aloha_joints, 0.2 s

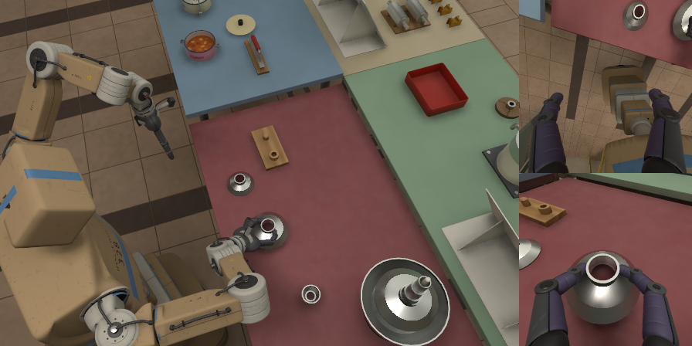R joints 91 24 -132 108 -12 -65 -135, 523 -162 818, 83 11 -54, 13 -99 0, 41, tips 0 -33 146, 0 25 145. L joints 138 20 -107 98 -84 41 -107, 374 187 1073, 2 0 -100, -3 -100 0, 126, tips 0 75 146, 0 -74 147. Torso joints 446. Base. Camera 207 -609 2153, 27 41 -87, 80 -60 -3
[2.414, 0.348, -1.875, 1.717, -1.462, 0.716, -1.874, 1.00, 0.000, 0.075, 0.146, 0.000, -0.074, 0.147, 1.584, 0.420, -2.301, 1.883, -0.205, -1.127, -2.354, 0.33, 0.000, -0.033, 0.146, 0.000, 0.025, 0.145, 0.446, 0.000, 0.000, 0.000]

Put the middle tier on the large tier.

[2.415, 0.348, -1.876, 1.716, -1.462, 0.717, -1.874, 1.00, 0.000, 0.075, 0.146, 0.000, -0.074, 0.147, 1.595, 0.435, -2.273, 1.904, -0.253, -1.130, -2.335, 0.21, 0.000, -0.008, 0.138, 0.000, -0.008, 0.131, 0.446, 0.000, 0.000, 0.000]
